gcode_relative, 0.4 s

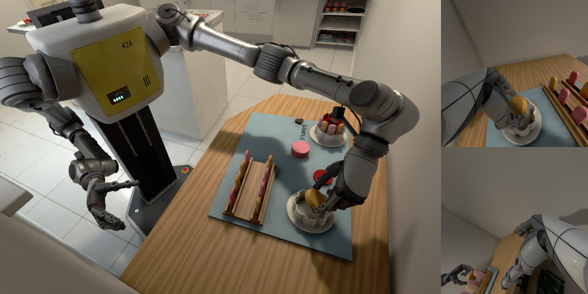R 357 -225 906, 81 59 4, 59 -81 -6, 104, tips 9 -10 133, 25 112 135, 7 113 135, -11 113 131. L 750 83 941, -38 -20 -90, -46 89 -1, 30, tips 13 -17 133, 16 -80 136, 7 -47 74, -11 -45 65. Base. Camera 796 -245 1420, -52 46 -72, 73 67 -9

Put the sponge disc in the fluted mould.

T1 G91 G1 X-0.3 Y0.5 Z0.2
T2 G91 G1 X0.2 Y0.5 Z-0.6 A0.0 B0.0 C0.0 S15.4
T2 M100 (thumb) -0.9 -0.1 0.6
